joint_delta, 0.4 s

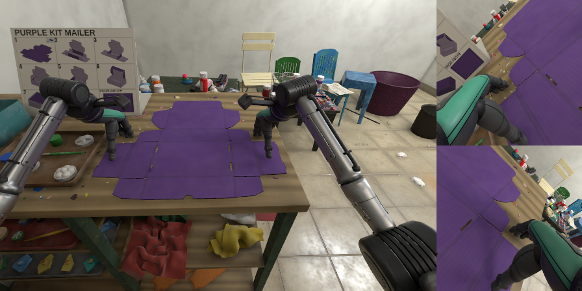R joints 62 14 -25 80 22 -89 17, 671 -151 821, -10 -1 -99, 99 9 -10, 96, tips 15 -12 123, 21 106 124, 4 106 125, -13 107 122, -28 104 102. L joints 60 28 -20 81 33 -86 9, 668 266 824, -9 1 -100, -99 8 10, 96, tips 15 12 123, 21 -106 124, 4 -106 125, -13 -107 122, -28 -104 102. Torso joints 156. Base. Head -2 26. Camera 199 -3 1204, 77 -3 -64, -3 -100 1

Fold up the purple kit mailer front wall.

R500499500496499502499500 L499498499493499505498500 B500500500
